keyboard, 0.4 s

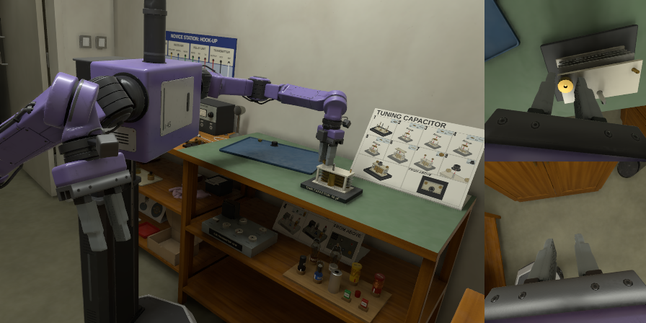R -174 311 498, 33 91 -26, -60 -1 -80, 31. L 344 411 1291, 0 100 0, 46 0 -89, 31. Base. Camera 511, 3 32 95, 100 -9 0

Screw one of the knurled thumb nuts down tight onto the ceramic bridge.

L> f1 q45
